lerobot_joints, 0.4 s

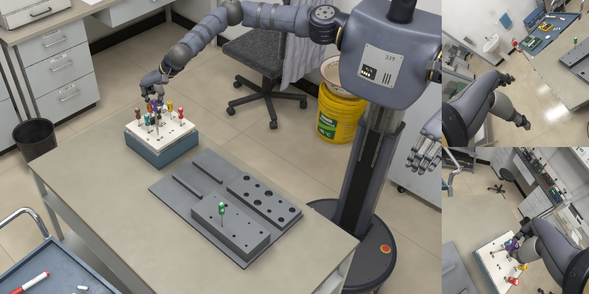R joints 74 78 -76 87 51 -80 80, 520 -607 1127, 0 1 -100, 38 -92 -1, 5, tips 15 32 124, 16 59 125, 6 45 63, -10 43 56, -22 42 51. L joints 109 68 -75 122 88 -87 44, 457 255 1341, 0 0 -100, -98 19 0, 96, tips 15 12 123, 21 -106 124, 4 -106 125, -13 -107 122, -28 -104 102. Torso joints 852. Base. Camera 1413 362 2143, -58 -44 -69, -60 80 0
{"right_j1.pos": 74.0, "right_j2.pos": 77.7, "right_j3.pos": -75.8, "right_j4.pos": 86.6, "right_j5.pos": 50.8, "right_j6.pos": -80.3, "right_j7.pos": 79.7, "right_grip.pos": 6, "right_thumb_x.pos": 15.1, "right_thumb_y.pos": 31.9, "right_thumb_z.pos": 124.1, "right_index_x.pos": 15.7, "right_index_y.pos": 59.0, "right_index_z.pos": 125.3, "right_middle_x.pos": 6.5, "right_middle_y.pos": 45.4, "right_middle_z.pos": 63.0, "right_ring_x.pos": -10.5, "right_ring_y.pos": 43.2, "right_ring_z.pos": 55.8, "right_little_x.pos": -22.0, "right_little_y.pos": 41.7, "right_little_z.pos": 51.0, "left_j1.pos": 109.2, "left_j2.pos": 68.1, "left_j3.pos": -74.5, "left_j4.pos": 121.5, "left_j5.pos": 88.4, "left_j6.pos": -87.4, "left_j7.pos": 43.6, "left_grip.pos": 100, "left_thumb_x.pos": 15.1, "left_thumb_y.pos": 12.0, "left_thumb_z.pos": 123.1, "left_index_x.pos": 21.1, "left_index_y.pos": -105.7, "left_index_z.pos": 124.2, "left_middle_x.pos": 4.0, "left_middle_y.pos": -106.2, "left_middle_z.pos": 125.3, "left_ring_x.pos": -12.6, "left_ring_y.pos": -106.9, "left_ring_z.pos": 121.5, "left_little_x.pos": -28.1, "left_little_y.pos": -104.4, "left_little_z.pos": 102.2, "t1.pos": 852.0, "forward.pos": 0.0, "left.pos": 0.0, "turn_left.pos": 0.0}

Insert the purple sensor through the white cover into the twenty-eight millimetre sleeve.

{"right_j1.pos": 73.1, "right_j2.pos": 77.8, "right_j3.pos": -76.1, "right_j4.pos": 86.6, "right_j5.pos": 50.4, "right_j6.pos": -79.3, "right_j7.pos": 80.4, "right_grip.pos": 0, "right_thumb_x.pos": 16.9, "right_thumb_y.pos": 45.8, "right_thumb_z.pos": 120.1, "right_index_x.pos": 18.7, "right_index_y.pos": 45.0, "right_index_z.pos": 120.3, "right_middle_x.pos": 6.5, "right_middle_y.pos": 45.5, "right_middle_z.pos": 63.0, "right_ring_x.pos": -10.7, "right_ring_y.pos": 43.5, "right_ring_z.pos": 55.5, "right_little_x.pos": -21.6, "right_little_y.pos": 41.6, "right_little_z.pos": 51.0, "left_j1.pos": 109.2, "left_j2.pos": 68.1, "left_j3.pos": -74.5, "left_j4.pos": 121.6, "left_j5.pos": 88.4, "left_j6.pos": -87.5, "left_j7.pos": 43.7, "left_grip.pos": 100, "left_thumb_x.pos": 15.0, "left_thumb_y.pos": 12.0, "left_thumb_z.pos": 123.1, "left_index_x.pos": 21.1, "left_index_y.pos": -105.6, "left_index_z.pos": 124.2, "left_middle_x.pos": 4.0, "left_middle_y.pos": -106.2, "left_middle_z.pos": 125.3, "left_ring_x.pos": -12.6, "left_ring_y.pos": -106.9, "left_ring_z.pos": 121.5, "left_little_x.pos": -28.2, "left_little_y.pos": -104.4, "left_little_z.pos": 102.2, "t1.pos": 852.0, "forward.pos": 0.0, "left.pos": 0.0, "turn_left.pos": 0.0}
